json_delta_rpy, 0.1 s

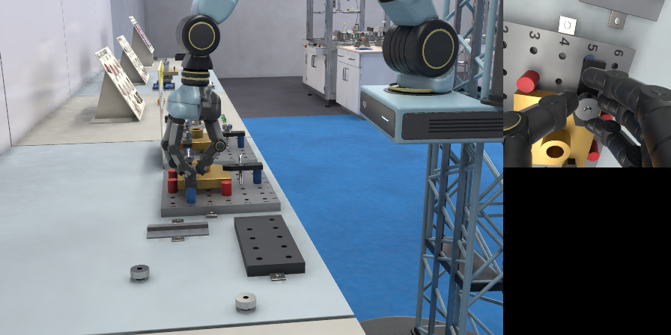R 607 185 95, 8 3 -100, 97 24 9, 19, tips 0 -21 174, 30 3 175, 0 21 178, -30 8 178. Base. Camera 522 1415 427, -4 -96 -27, -100 4 -1

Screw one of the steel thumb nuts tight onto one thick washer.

{"arm": {"position": {"x": 1.5, "y": -0.1, "z": 0.0}, "rotation": {"roll": 0.0, "pitch": 0.0, "yaw": -10.0}, "grip": 0.03, "thumb": {"thumb_x": 0.0, "thumb_y": 1.8, "thumb_z": -0.7}, "index": {"index_x": 0.0, "index_y": -0.9, "index_z": -0.3}, "ring": {"ring_x": 0.0, "ring_y": -1.4, "ring_z": -0.7}}}
